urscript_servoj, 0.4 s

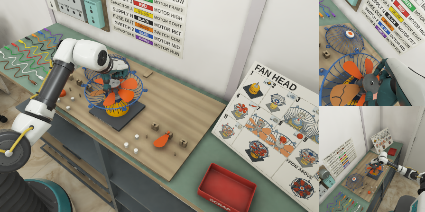R joints 15 38 104 41 -79 -1, 499 -386 152, 0 0 -100, 98 18 0, 27, tips 16 18 107, 16 76 108, 6 45 63, -10 42 56, -22 42 51. Torso joints 450. Base. Camera 18 -861 731, 60 35 -72, 52 -85 1
servoj([0.2628, 0.6550, 1.8205, 0.7191, -1.3854, -0.0135])
rq_move(183)
set_thumb([0.016, 0.018, 0.107])
set_index([0.016, 0.076, 0.108])
set_middle([0.006, 0.045, 0.063])
set_ring([-0.010, 0.042, 0.056])
set_little([-0.022, 0.042, 0.051])
set_torso([0.450])
set_base([0.000, 0.000, 0.0000])

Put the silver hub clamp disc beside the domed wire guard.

servoj([0.3107, 0.5368, 1.8966, 0.6001, -1.4951, 0.0246])
rq_move(224)
set_thumb([0.017, 0.023, 0.106])
set_index([0.017, 0.070, 0.106])
set_ring([-0.010, 0.043, 0.055])
